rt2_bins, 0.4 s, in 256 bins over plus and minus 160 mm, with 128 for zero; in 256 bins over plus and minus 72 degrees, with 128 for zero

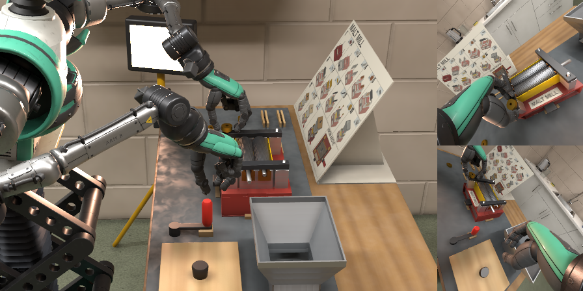R 414 -269 203, 0 0 -100, 82 57 0, 18, tips 15 31 124, 23 63 125, 6 64 125, -10 40 66, -21 39 60. L 455 68 147, -1 -4 -100, -100 -3 1, 31, tips 15 -24 124, 23 -70 125, 7 -70 125, -10 -40 66, -22 -39 60. Base. Camera 385 -1299 858, 3 87 -49, 100 -4 0

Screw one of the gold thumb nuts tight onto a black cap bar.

0 128 128 128 128 128 128 206 128 128 128 128 128 128 128 128 128 128 128 128 128 128 128 128 128 128 129 129 201 202 127 124 128 128 133 129 128 132 128 128 128 128 128 128 128 128 128 128
